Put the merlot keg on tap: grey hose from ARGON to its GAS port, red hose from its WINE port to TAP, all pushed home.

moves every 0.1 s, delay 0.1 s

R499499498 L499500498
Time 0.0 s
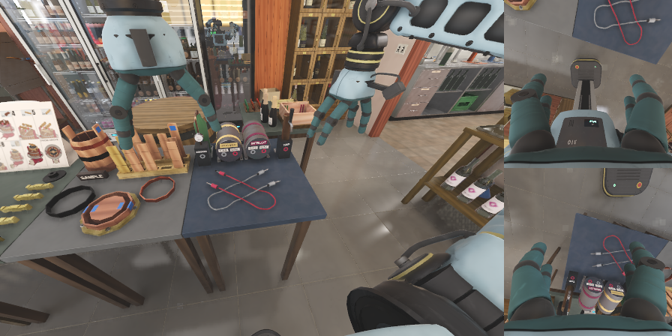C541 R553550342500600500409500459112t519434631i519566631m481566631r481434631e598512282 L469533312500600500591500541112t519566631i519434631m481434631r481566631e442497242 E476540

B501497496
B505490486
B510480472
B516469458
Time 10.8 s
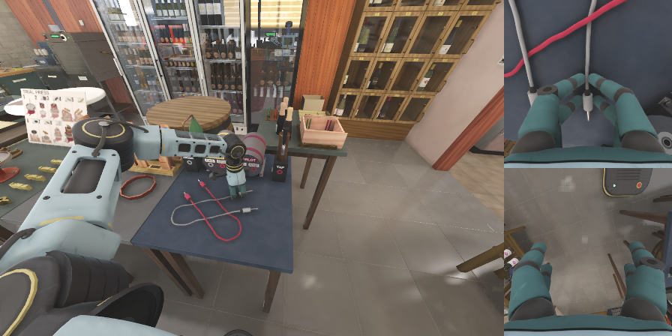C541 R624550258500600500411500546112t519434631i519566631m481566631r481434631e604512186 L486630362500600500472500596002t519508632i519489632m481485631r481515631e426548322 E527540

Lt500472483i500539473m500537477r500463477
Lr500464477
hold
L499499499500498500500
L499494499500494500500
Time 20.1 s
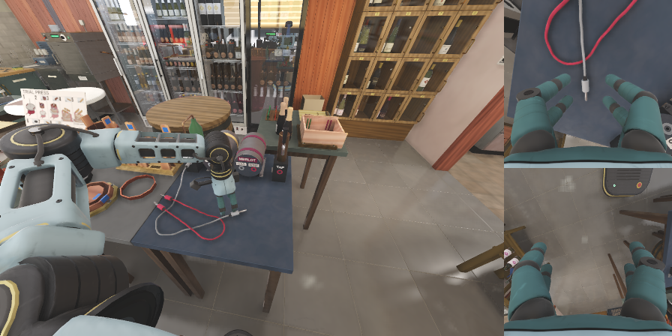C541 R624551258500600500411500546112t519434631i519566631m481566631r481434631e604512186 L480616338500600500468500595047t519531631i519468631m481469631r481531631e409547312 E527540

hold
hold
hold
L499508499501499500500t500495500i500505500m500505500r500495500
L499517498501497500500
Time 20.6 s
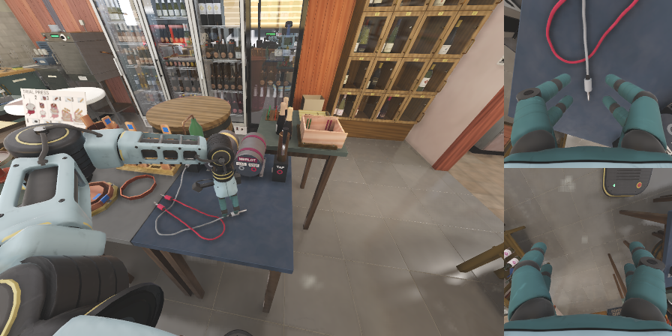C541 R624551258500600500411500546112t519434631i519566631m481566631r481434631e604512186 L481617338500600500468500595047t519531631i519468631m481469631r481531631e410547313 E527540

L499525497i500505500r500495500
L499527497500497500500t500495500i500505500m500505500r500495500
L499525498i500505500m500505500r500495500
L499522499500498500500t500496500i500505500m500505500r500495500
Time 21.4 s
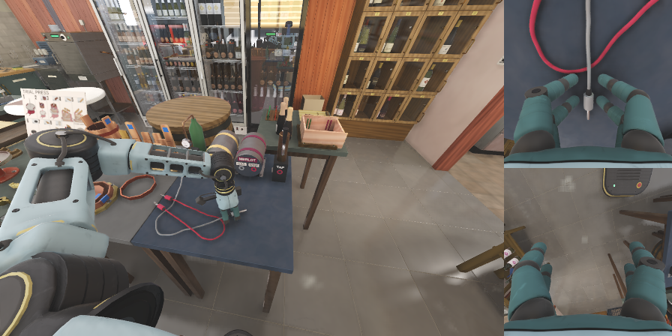C541 R624551258500600500411500546112t519434631i519566631m481566631r481434631e604512186 L481630337500600500464500593025t519521631i519479631m481480631r481520631e412550315 E527540

Lt500496500m500504500r500495500
Lt500496500i500505500m500504500r500495500
Lt500496500m500504500r500495500
Lt500496500i500505500m500504500r500495500
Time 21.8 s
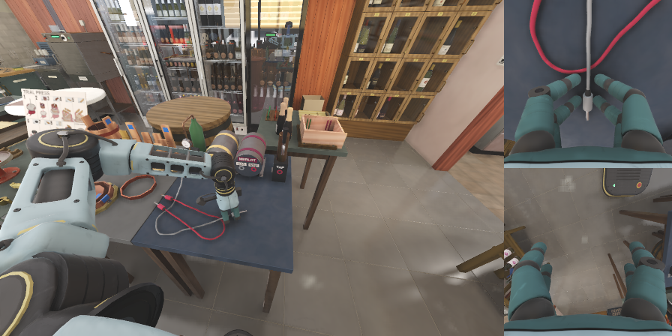C541 R624551258500600500411500546112t519434631i519566631m481566631r481434631e604512186 L481630337500600500464500593017t519516631i519483631m481483631r481515631e412550315 E527540

Lt500496500i500505500m500500501r500500501
Lt500496500i500505500m500500499r500501500
Lt500496500i500505500m500500499
Lt500496500i500505500m500500499
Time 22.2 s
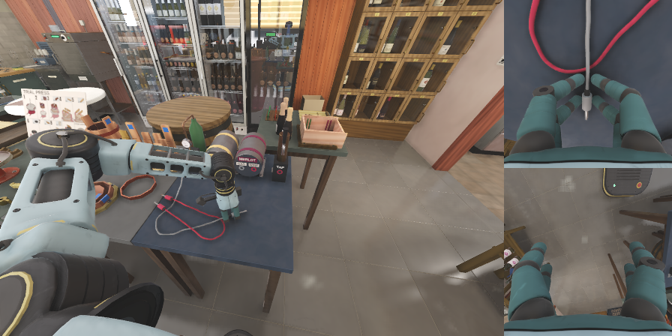C541 R624551258500600500411500546112t519434631i519566631m481566631r481434631e604512186 L481630337500600500464500593007t519511631i519488631m481483631r481514631e412550315 E527540

Lt500496500m500499500
Lt500495500i500505500
Lt500495500i500505500
Lt500498499i500502499r500499499
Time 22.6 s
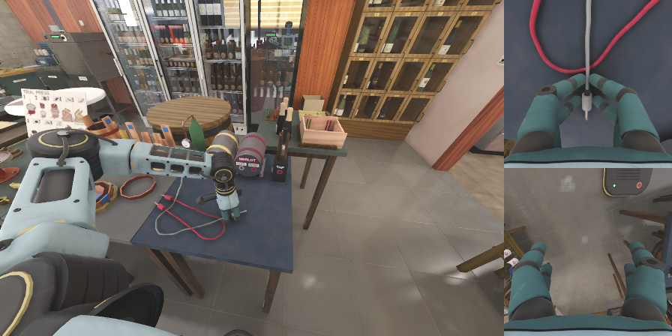C541 R624551258500600500411500546112t519434631i519566631m481566631r481434631e604512186 L481630337500600500464500593003t519508632i519490632m481483631r481514631e412550316 E527540

Lt500489494i500517492m500514495r500485494
Lt500480489i500530483m500528487r500472486
Lt500474484i500538474m500535479r500465478
L498501500
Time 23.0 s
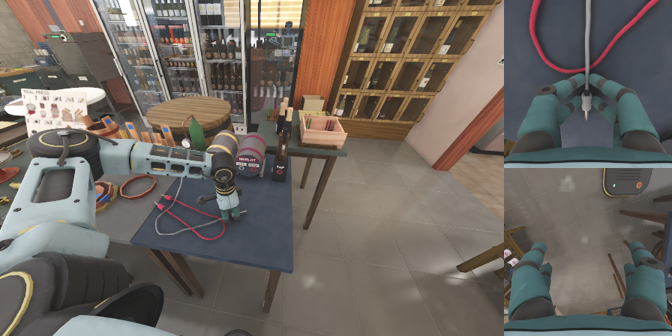C541 R624551258500600500411500546112t519434631i519566631m481566631r481434631e604512186 L481630337500600500464500593002t519508631i519490631m481485630r481511630e412550316 E527540

L498494500
L499484501500497499500
L500473503500489499500
L501467506500479500500
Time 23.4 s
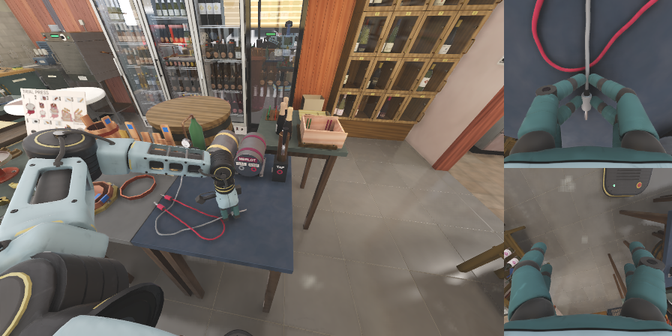C541 R624550258500600500411500546112t519434631i519566631m481566631r481434631e604512185 L481627337500600500462500593002t519508631i519490631m481485630r481510630e411550314 E527540

L501468510500471500500
L503473515500468500500
L504482519500468500500
L504490523500468500500
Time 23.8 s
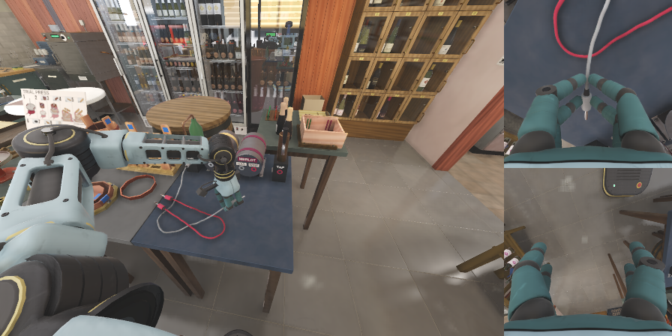C541 R624551258500600500411500546112t519434631i519566631m481566631r481434631e604512186 L481617341500600500435500576002t519508631i519490631m481485630r481510630e411548314 E527540

L504495525500468500500
L504497526501467500500
L505498527501467500500
L506499529501469500500
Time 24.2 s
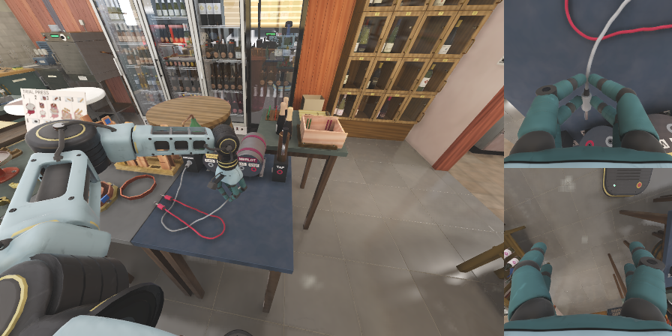C541 R624550258500600500411500546112t519434631i519566631m481566631r481434631e604512185 L483615350500600500411500546002t519508631i519490631m481485630r481510630e415547316 E527540

L506502532501475500500
L506504531501481499500e521497510
L504505525
L503504517
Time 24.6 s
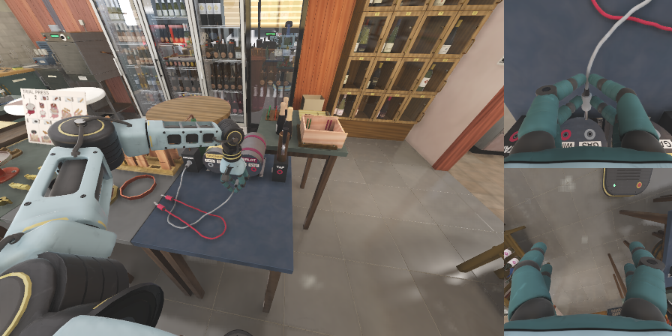C541 R624550258500600500411500546112t519434631i519566631m481566631r481434631e604512185 L485616360500600500402500519002t519508631i519490631m481485630r481510630e421546320 E527540

L501502509500499500500
L500501503
hold
L499500499501500500500
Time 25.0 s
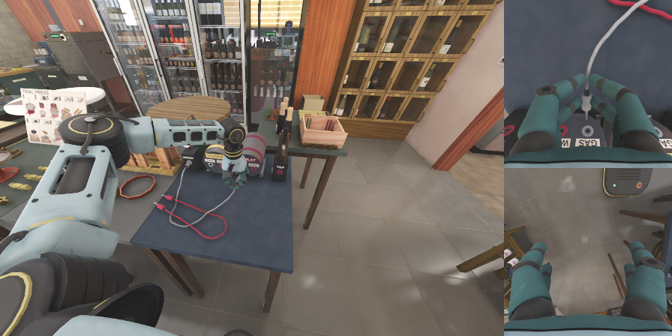C541 R623550258500600500411500546112t519434631i519566631m481566631r481434631e604512185 L486617364500600500401500516002t519508631i519490631m481485630r481510630e424546321 E527540

hold
hold
hold
L500498507
L500497514501499500500
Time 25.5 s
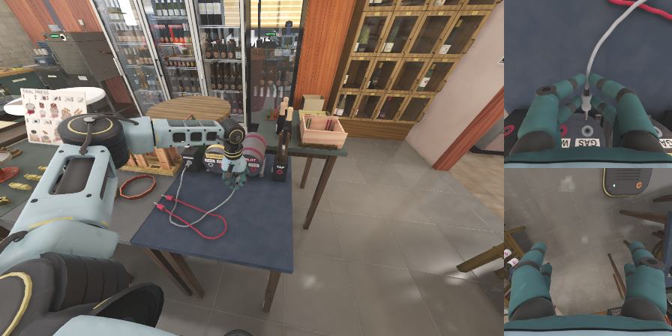C541 R624550258500600500411500546112t519434631i519566631m481566631r481434631e604512185 L486617364500600501401500516002t519508631i519490631m481485630r481510630e424546321 E527540

L501497518
L501498517
L501499514
L501499510
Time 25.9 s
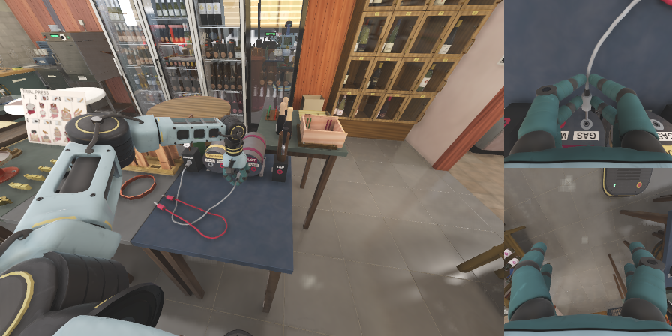C541 R624550258500600500411500546112t519434631i519566631m481566631r481434631e604512185 L486617369500600501401500515002t519508631i519490631m481485630r481510630e427546322 E527540

L501499508
L501499507
hold
hold
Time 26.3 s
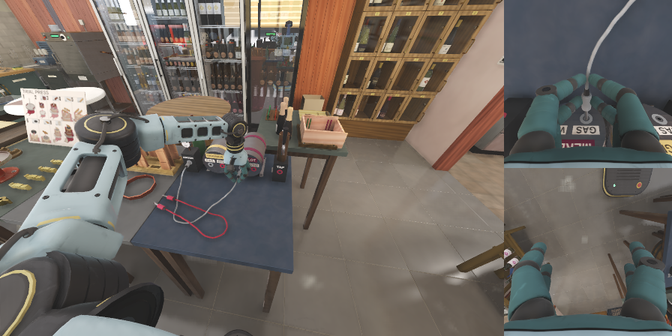C541 R623550258500600500411500546112t519434631i519566631m481566631r481434631e604512185 L487617373500600501401500516002t519508631i519490631m481485630r481510630e429546323 E527540

hold
L499499500
hold
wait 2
L501499504
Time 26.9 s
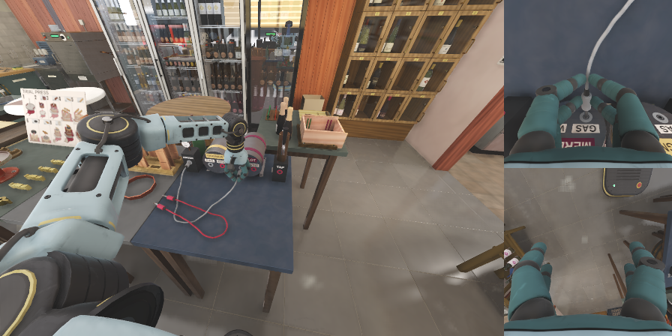C541 R623550258500600500411500546112t519434631i519566631m481566631r481434631e604512185 L487617373500600501401500516002t519508631i519490631m481485630r481510630e430546323 E527540

L501499509
L502499512
L502499513
L502499514
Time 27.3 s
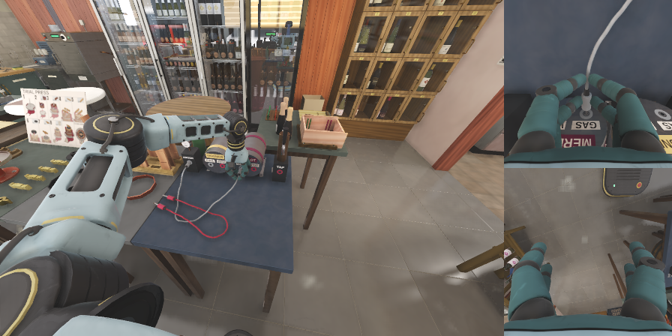C541 R624550258500600500411500546112t519434631i519566631m481566631r481434631e604512186 L487617376500600501401500516002t519508631i519490631m481485630r481510630e432547324 E527540

L502499514
L502499514
L502499513
L501499509
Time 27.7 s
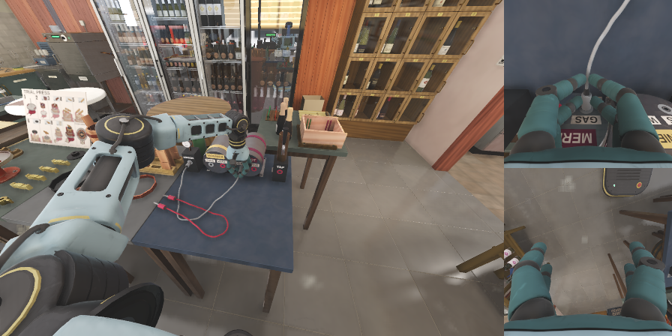C541 R624550258500600500411500546112t519434631i519566631m481566631r481434631e604512186 L488617380500600500401500516002t519508631i519490631m481485630r481510630e436548326 E527540

hold
hold
hold
L499498501
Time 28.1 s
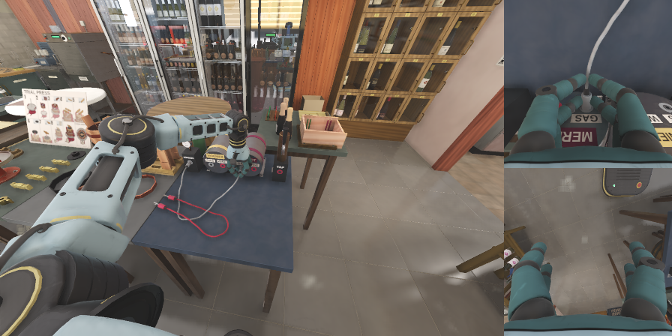C541 R624550258500600500411500546112t519434631i519566631m481566631r481434631e604512187 L488617381500600500401500516002t519508631i519490631m481485630r481510630e437548326 E527540

L499498498
L499499497
hold
hold
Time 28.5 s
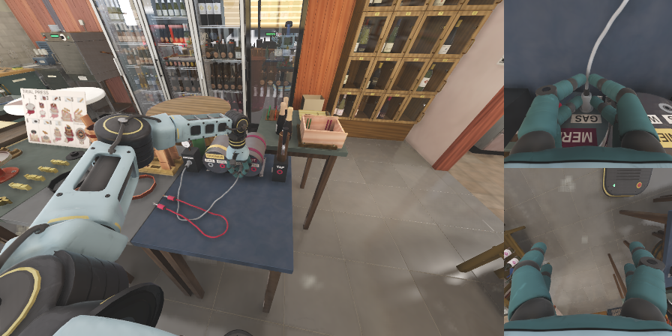C541 R624550258500600500411500546112t519434631i519566631m481566631r481434631e604512186 L488617380500600501401500516002t519508631i519490631m481485630r481510630e435548325 E527540

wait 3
L499498498t500478487i500533478m500530483r500471482
L499498498500499499500t500495495i500514491m500513493r500489493
Lt500516499i500489499m500492500r500512500
L499496498t500523500i500479500m500484501r500521501
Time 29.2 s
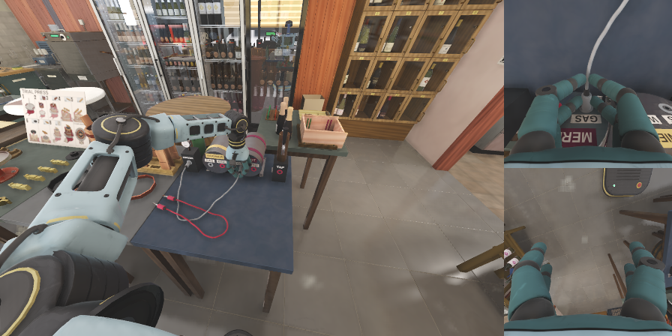C541 R623550258500600500411500546112t519434631i519566631m481566631r481434631e604512185 L488617379500600501401500515002t519508631i519490631m481485630r481510630e434547324 E527540

L498490496500500500500t500525501i500475501m500482501r500523501
L497482491t500512501i500484501m500488501r500514501
L490475478t500503500i500494500m500495500r500505500
L482471465
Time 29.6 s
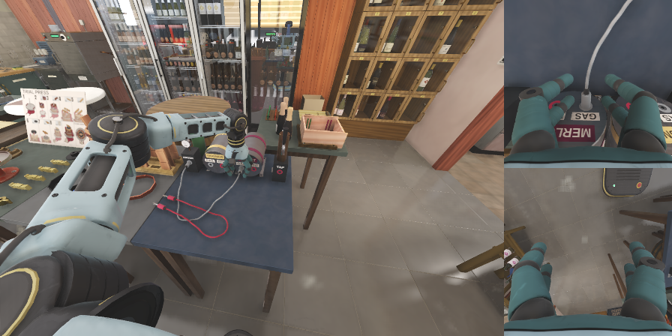C541 R623550258500600500411500546112t519434631i519566631m481566631r481434631e604512185 L487614378501600501401500515047t519532631i519470631m481470631r481531631e433547324 E527540

L472474453500496500500
L465480448499492500500
L458488452499485500500
L453495459498481500500
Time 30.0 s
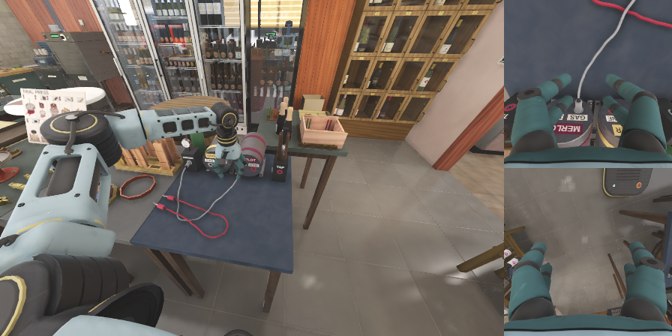C541 R623550258500600500411500546112t519434631i519566631m481566631r481434631e604512185 L480606365501600502401501511047t519531631i519469631m481469631r481531631e418544318 E527540

L449499470498477500500
L446502477498475500500
L444504483498474501500
L444505485498474501500
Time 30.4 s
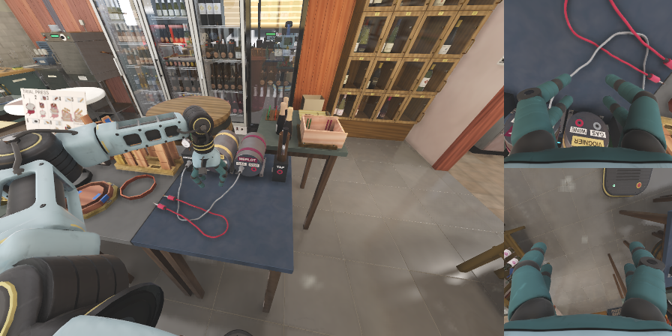C541 R624550258500600500411500546112t519434631i519566631m481566631r481434631e604512186 L464604354501600502401501487047t519531631i519469631m481469631r481531631e402549307 E527540

L443505486499474501500
L442505486499474500500
L440505486499475500500e479528460
L440505486499477501500
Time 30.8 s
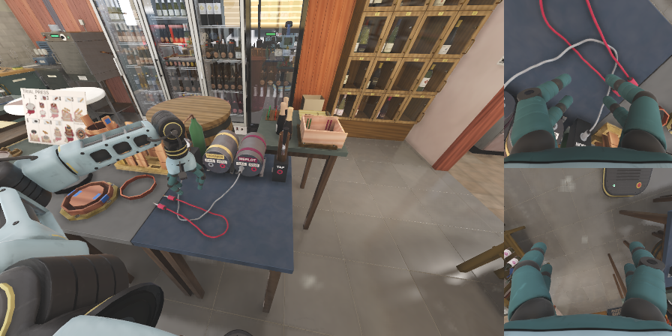C541 R624550258500600500411500546112t519434631i519566631m481566631r481434631e604512186 L445606349501600501409501458047t519531631i519469631m481468631r481531631e392557294 E527540

L445504487499483501500
L453503489499488501500
L465502492
L477501495500497501500
